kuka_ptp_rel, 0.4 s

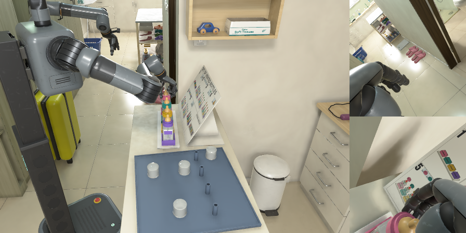R joints 48 42 -66 103 32 -77 78, 584 -71 973, -13 2 -99, 99 -10 -13, 42, tips 16 16 123, 26 76 125, 6 74 124, -13 42 57. L joints 56 102 -61 109 -116 71 -98, 518 424 1118, 0 0 -100, -64 -77 0, 96, tips 17 13 122, 29 -106 123, 6 -107 125, -18 -107 121. Torso joints 783. Camera -177 -1183 1627, 51 69 -51, 81 -59 0

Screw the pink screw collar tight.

R: PTP_REL {A1 0.09, A2 -4.83, A3 0.87, A4 -3.02, A5 -1.99, A6 -10.42, A7 15.28}
R: GRIP(27.3)
